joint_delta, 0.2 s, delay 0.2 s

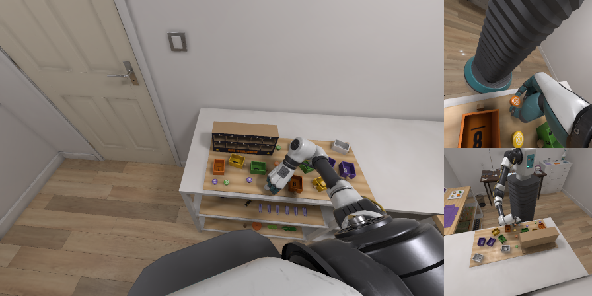R joints 7 40 63 -113 102 46, 303 -363 24, 0 0 -100, -43 90 0, 12, tips 15 27 124, 15 64 125, 7 43 73, -10 41 65, -21 39 59. Torso joints 449. Base. Camera 62 -29 745, 59 -19 -78, -31 -95 0

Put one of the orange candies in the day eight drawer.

R514561502548544497488t501508499i501495499m500500496r500500496l500501496 B500500500
